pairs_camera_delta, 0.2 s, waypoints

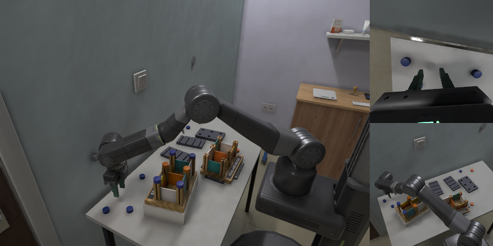R -271 276 951, -1 88 48, 23 -46 85, 41. Base. Camera 747, 1 -88 -47

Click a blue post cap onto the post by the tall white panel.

position x=+18 y=+3 z=-24 rotation rx=+0.0 ry=+8.6 rz=+4.4 | base forward=+1 left=+0 turn_left=+0.0
